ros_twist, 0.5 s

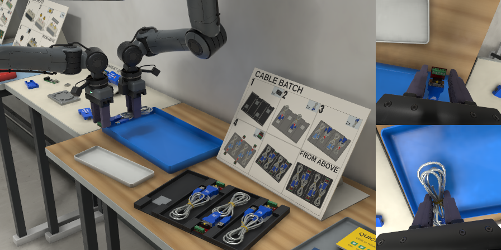R 308 15 920, 0 0 -100, -65 -76 0, 23. L 207 95 928, 0 0 -100, 63 78 0, 42. Base. Camera -1304 -529 1645, 89 20 -42, 20 -98 -3

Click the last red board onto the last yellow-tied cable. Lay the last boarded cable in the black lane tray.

right_twist: {linear: {x: -0.001, y: -0.001, z: 0.000}, angular: {x: 0.00, y: 0.00, z: 0.00}}
right_gripper: {position: 0.000}
left_twist: {linear: {x: -0.018, y: 0.014, z: 0.007}, angular: {x: 0.00, y: 0.00, z: 0.00}}
left_gripper: {position: 0.084}
cmd_vel: {linear: {x: 0.000, y: 0.000}, angular: {z: 0.000}}
